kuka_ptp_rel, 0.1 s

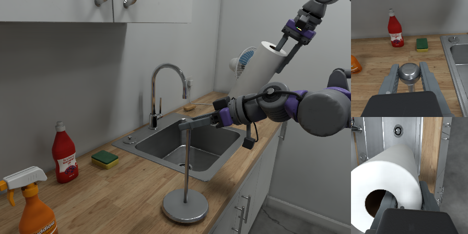R joints 5 -5 50 1 58 89, 434 -211 423, 44 -3 -90, -90 7 -44, 29. L joints -16 -6 97 -43 27 47, 573 90 289, 90 6 -43, 7 -100 0, 31. Torso joints 316. Camera 264 631 553, 50 -78 -37, -84 -55 3

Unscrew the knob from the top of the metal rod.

R: GRIP(26.0)
L: PTP_REL {A1 -0.61, A2 -0.54, A3 0.37, A4 -0.80, A5 0.44, A6 0.90}
L: GRIP(0.0)
